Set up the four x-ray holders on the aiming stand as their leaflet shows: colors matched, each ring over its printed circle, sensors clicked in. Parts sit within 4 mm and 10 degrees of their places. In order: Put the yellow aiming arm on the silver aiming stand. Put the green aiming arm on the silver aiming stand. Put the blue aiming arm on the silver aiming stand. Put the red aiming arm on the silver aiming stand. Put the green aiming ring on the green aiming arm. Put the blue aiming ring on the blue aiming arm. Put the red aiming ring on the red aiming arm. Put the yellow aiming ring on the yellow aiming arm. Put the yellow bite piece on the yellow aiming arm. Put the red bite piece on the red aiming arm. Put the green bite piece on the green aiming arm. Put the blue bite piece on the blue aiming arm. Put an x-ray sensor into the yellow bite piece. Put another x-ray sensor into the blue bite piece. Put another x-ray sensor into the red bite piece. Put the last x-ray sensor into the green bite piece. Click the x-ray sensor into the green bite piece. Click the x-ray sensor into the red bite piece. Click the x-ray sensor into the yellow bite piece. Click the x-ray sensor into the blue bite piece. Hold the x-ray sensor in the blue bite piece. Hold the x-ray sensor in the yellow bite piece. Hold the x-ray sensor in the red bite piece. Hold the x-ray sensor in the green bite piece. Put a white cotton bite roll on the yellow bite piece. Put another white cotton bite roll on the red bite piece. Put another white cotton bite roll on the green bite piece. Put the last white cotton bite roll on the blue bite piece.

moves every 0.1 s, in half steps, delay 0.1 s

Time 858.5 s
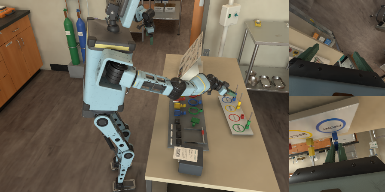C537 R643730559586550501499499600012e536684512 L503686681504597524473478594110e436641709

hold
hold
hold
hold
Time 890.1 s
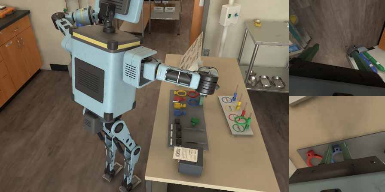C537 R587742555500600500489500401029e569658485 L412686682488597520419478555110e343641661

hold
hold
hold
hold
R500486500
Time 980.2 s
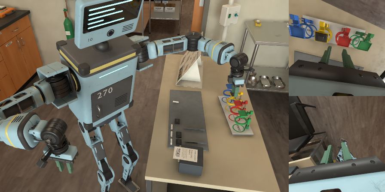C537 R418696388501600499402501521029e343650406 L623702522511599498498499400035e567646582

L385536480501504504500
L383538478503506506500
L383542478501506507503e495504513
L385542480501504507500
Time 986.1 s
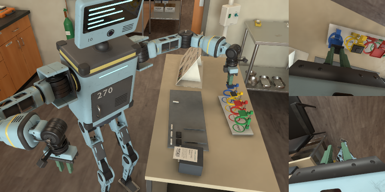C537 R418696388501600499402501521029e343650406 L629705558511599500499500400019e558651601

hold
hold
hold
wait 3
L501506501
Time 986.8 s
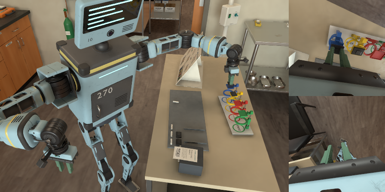C537 R418696388501600499402501521029e343650406 L630706559511599500499500400019e559650600

L501512504
L500514503499500499500
L500512503
L501512501
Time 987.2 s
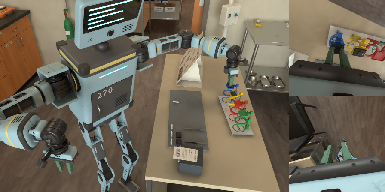C537 R418696388501600499402501521029e343650406 L630708559512599499499499400019e558651600

L503512500
L501512499
L500508500
L500504500
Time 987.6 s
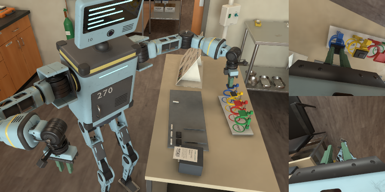C537 R418696388501600499402501521029e343650406 L631711560512599499499499400019e558651600

hold
hold
L500500500500500500516
hold
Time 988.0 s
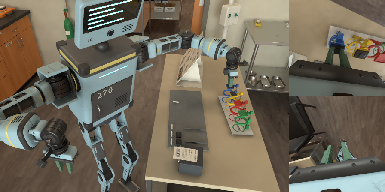C537 R418696388501600499402501521029e343650406 L631711560512599499499499400019e559651600

hold
hold
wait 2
L500486500
L499470499
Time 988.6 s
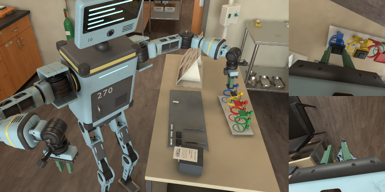C537 R418696388501600499402501521029e343650406 L631711560512599499499499400035e558651600

L488462490
L475464477501500501500
L450480453
L426500433500502503500
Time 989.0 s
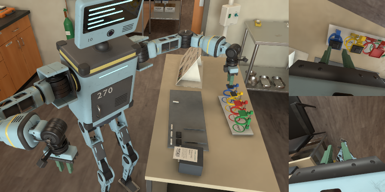C537 R418696388501600499402501521029e343650406 L628704557512599500499500400035e558650601

L412514424500504506500
L409520421
L408524417500502506500
L408526417500504506503
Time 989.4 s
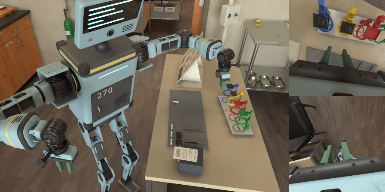C537 R418696388500600499402501521029e343650406 L611705541510600500498500400035e557651602

L408528417500504506500e518492469
L409530418500502506500e521488461
L410530420498502504500
L410534422500504506500
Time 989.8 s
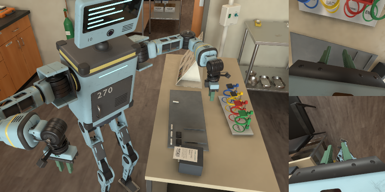C537 R418696388501600499402501521029e343649406 L591711523507600500496500400038e561650595

L409534418
L410534420501502504500e528496424
L413536422501504504500e525496416
L413534422498504504500e521502409
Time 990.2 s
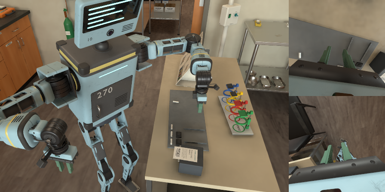C537 R418696388500600499402501521029e343649406 L572719505504600500493500400038e567649581

L413536422498502504500
L417538427501502504500
L431532436500502503500
L443530449500502503500
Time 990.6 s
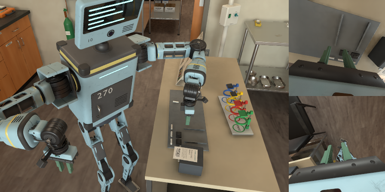C537 R418696388501600499402501521029e343650406 L553727488502600500491500400038e571651560

L463522466
L479514481499502501500
L490508493
L497504497
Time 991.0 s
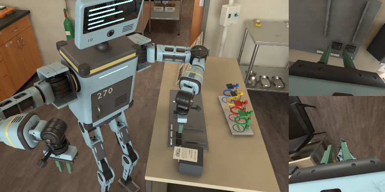C537 R418696388501600499402501521029e343650406 L545732480500600500490500400038e570654549

hold
hold
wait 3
L499502501500498500497
L497506503e499496499
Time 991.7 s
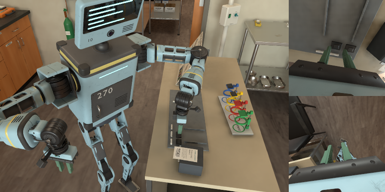C537 R418696388501600499402501521029e343650406 L544732479500600500490500401038e570655548

L498518504
L500526500
L499536501
L500534500
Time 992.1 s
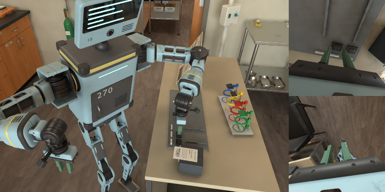C537 R418696388500600499402501521029e343650406 L544736480500600500491500400035e570655548

L500524500
L500514500
L500508500
hold
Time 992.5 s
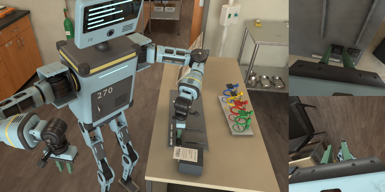C537 R418696388501600499402501521029e343650406 L543741480500600500490500400035e570658547

hold
L500504500500500500465
hold
hold
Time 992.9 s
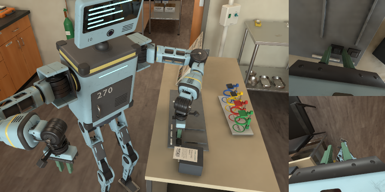C537 R418696388500600499402501521029e343650406 L543741480500600500490500400027e570658547

L501504501501500501500
hold
hold
L501492501
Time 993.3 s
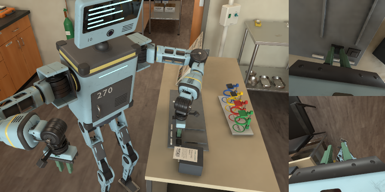C537 R418696388501600499402501521029e343650406 L543741480500600500490500400019e570658547

L503476500
L508458500
L518446508
L545444518500498497500e504466540
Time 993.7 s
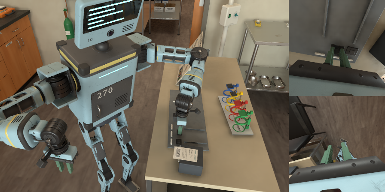C537 R418696388501600499402501521029e343650406 L545735480500600500490500400019e570656548

L573446528e503468555
L591452535500498497500e500476564
L599458538499496496500e497482561
L601462540500496494500
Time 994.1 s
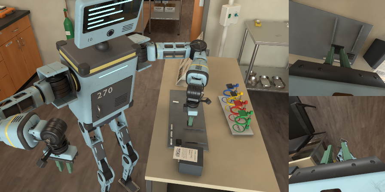C537 R418696388501600499402501521029e343650406 L561723487502600499492500400019e570650559

L601464540500496494500
L604466540
L604470540502498496500
L604472540500496494500e495490524
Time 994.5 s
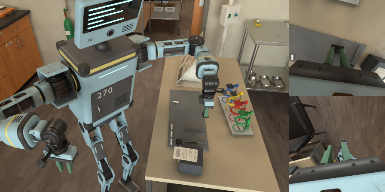C537 R418696388501600499402501521029e343650406 L583716496505600500495500400019e569648571

L604472540500496494500
L605472541500496494500
L605474541500496494500
L602478538500498494500
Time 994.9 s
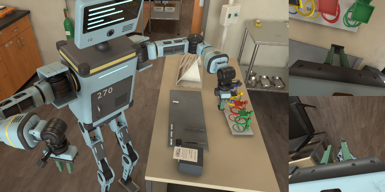C537 R418696388501600499402501521029e343650406 L606709505508600500497500400019e568647575

L599482538500498494500
L584486531500498494500e502492482
L567492525500498494500
L545496515
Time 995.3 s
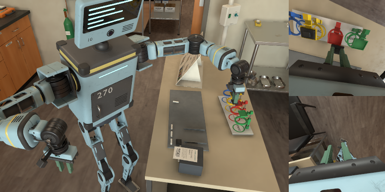C537 R418696388501600499402501521029e343650406 L625706513511599500499500400019e569646572

L525504509
L511502503
L504500502
hold
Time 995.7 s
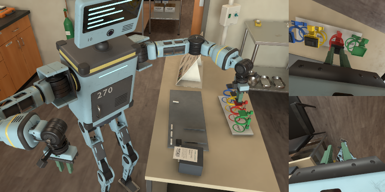C537 R418696388500600499402501521029e343649406 L630706515512599500499500400019e569646570

hold
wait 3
L500506500
L499512501497498500500
L499514501
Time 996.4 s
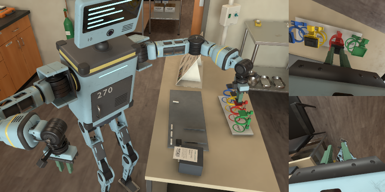C537 R418696388501600499402501521029e343649406 L630706515512599500499500400019e569646570

L499512501
L500514500
L501514499
L501510499
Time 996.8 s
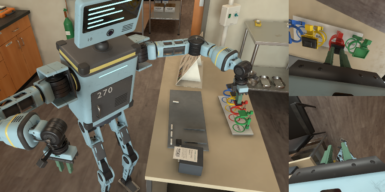C537 R418696388501600499402501521029e343649406 L630710516512599499500499400019e569648570

L501508501
hold
hold
hold
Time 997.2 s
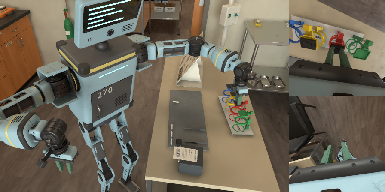C537 R418696388501600499402501521029e343649406 L630711516512599499500499400019e569648570

hold
L500500500499500501516
hold
L500500500500500500500
hold
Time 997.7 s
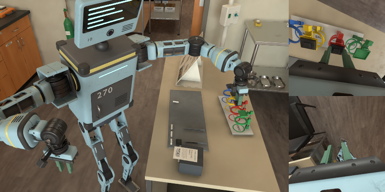C537 R418696388501600499402501521029e343649406 L630711516511599498500498400035e569648570

hold
hold
hold
L500486500
L499470499
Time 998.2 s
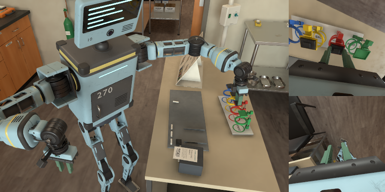C537 R418696388501600499402501521029e343649406 L630711516512599499500499400035e569648570

L489462494
L472466485
L443482469500502503500
L418500454501504504500e498490507
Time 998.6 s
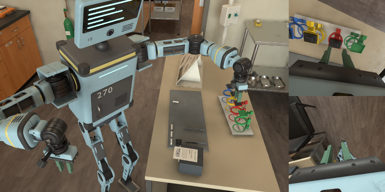C537 R418696388501600499402501521029e343649406 L626703513512599498500498400035e569646572

L403516446501504504500e500494503
L396522442501504504500e502500496
L394528443501504504500e503504486
L394532443500504506503e505504476
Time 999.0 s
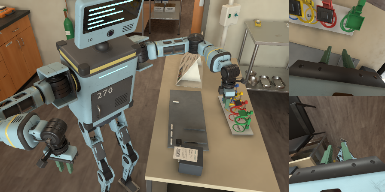C537 R418696388500600499402501521029e343650406 L605707501509600499497499400035e569645572

L394534443500504506500e505504468
L394538443501502507500e506506456
L396536442500502506500
L398538445501504504500
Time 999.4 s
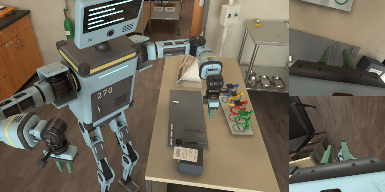C537 R418696388501600499402501521029e343650406 L585713490506600499495499400038e570646566

L398540445501504504500
L400540443501504504500e499512429
L403542446501504504500e495512425
L407540448501504504500e492516425
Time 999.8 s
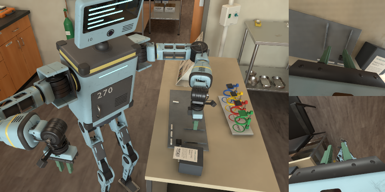C537 R418696388500600499402501521029e343650406 L560723476503600500492500400038e570649552

L419538455e491520435
L437532466500502503500e490518449
L460522478e491512467
L478516488
